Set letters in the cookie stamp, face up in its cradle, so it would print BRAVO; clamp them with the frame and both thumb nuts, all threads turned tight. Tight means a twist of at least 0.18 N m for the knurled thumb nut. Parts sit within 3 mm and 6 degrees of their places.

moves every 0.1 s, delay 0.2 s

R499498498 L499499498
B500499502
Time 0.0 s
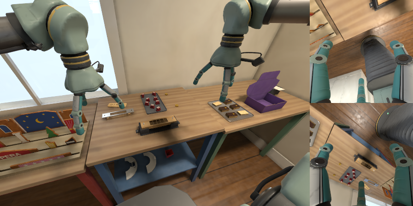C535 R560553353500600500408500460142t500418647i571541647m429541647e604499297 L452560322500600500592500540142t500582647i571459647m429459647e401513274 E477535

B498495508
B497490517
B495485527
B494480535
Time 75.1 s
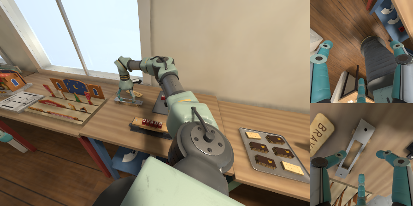C540 R455622411500600499475499403082t500451647i542525647m458525647e510552368 L403560271500600500547500589142t500582647i571459647m429459647e394513202 E438539

hold
hold
hold
hold
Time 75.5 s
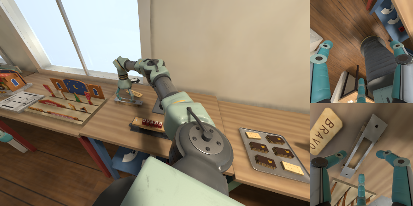C540 R452624415501600500476500403082t500451647i542525647m458525647e503554367 L403560271500600500547500589142t500582647i571459647m429459647e394513202 E438539

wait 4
R501503497
R500509498
R500515498
R499518498
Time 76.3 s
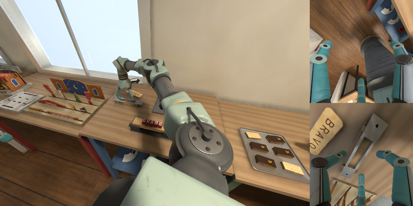C540 R452624415500600500476500403082t500451647i542525647m458525647e503554367 L403560271500600500547500589142t500582647i571459647m429459647e394513202 E438539

R500518497
R500517498
R501512498
hold
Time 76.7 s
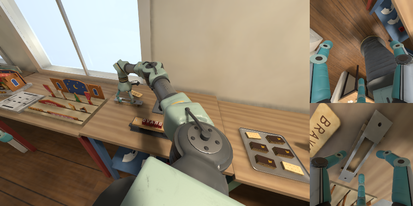C540 R451629415500600500476500403082t500451647i542525647m458525647e502557366 L403560271500600500547500589142t500582647i571459647m429459647e394513202 E438539

hold
hold
hold
Rt500508500i493496500m507496500
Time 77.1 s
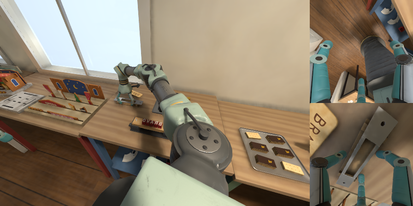C540 R451633415500600500476500403082t500451647i542525647m458525647e501559366 L403560271500600500547500589142t500582647i571459647m429459647e394513202 E438539

Rt500512500i490494500m510494500
Rt500512500i490494500m510494500
Rt500512500i490494500m510494500
Rt500503499i497498499m503498499
Rt500506498i493495498m506495498
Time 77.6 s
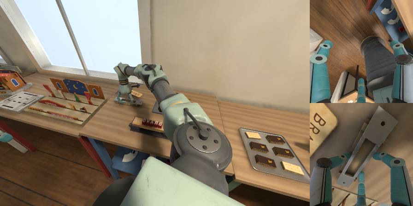C540 R451633415500600500476500403061t500462647i533520647m467520647e501559366 L403560271500600500547500589142t500582647i571459647m429459647e394513202 E438539

Rt500511496i489492496m510492496
Ri490492496m510492496
R501491498t500515496i491491497m510491497
R501480498i494490498m507491498
